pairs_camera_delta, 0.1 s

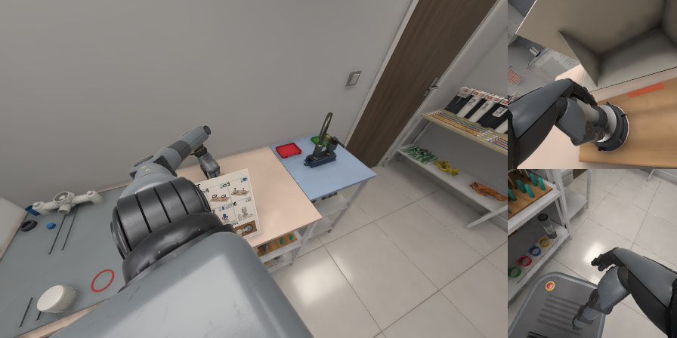R 152 724 672, -52 53 67, 78 -3 63, 96, tips 17 -13 122, 29 106 123, 6 107 125, -18 107 121. L -216 50 869, 1 69 72, -76 -46 45, 42, tips 17 -17 123, 26 -75 125, 6 -75 124, -13 -40 61. Base. Head 54 46. Camera 1564, 0 -70 -72

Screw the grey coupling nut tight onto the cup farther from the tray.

R: position x=+0 y=+0 z=+0 rotation rx=+0.0 ry=+0.0 rz=+0.0 thumb thumb_x=+0 thumb_y=+0 thumb_z=+0 index index_x=+0 index_y=+0 index_z=+0 middle middle_x=+0 middle_y=+0 middle_z=+0 ring ring_x=+0 ring_y=+0 ring_z=+0 | L: position x=+0 y=+2 z=+2 rotation rx=+0.0 ry=+17.7 rz=+18.8 grip=-15 thumb thumb_x=-1 thumb_y=-10 thumb_z=-2 index index_x=+0 index_y=+4 index_z=-1 middle middle_x=+0 middle_y=+5 middle_z=-1 ring ring_x=+0 ring_y=+0 ring_z=-2 | base forward=+0 left=+0 turn_left=+0.0 | head pan=-0.1 tilt=+0.0
